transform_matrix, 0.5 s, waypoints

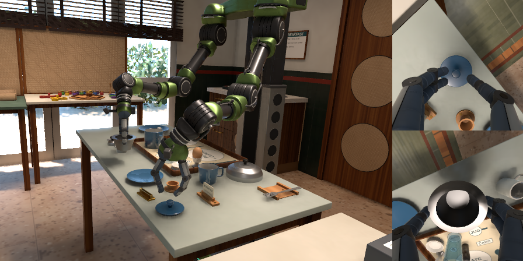R 674 36 110, 1 0 -100, -28 -96 0, 95, tips 0 -58 146, 12 55 146, -12 55 147. L 686 517 71, 14 14 -98, 71 -71 0, 34, tips 0 26 146, 12 -25 147, -12 -25 147. Base. Camera 1059 1275 448, -50 -84 -23, -86 50 5
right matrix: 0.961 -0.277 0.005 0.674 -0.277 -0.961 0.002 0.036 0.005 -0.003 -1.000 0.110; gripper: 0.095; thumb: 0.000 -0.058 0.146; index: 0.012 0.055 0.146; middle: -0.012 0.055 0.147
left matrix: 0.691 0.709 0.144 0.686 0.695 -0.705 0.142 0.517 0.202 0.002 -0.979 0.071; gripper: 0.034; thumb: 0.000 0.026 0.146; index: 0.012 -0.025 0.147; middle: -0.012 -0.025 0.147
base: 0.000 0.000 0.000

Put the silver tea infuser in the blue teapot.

right matrix: 0.926 -0.379 -0.003 0.607 -0.379 -0.926 0.000 -0.015 -0.003 0.001 -1.000 0.193; gripper: 0.081; thumb: 0.000 -0.050 0.147; index: 0.012 0.049 0.148; middle: -0.012 0.047 0.147
left matrix: 0.690 0.709 0.144 0.686 0.694 -0.705 0.143 0.517 0.203 0.001 -0.979 0.071; middle: -0.012 -0.026 0.147
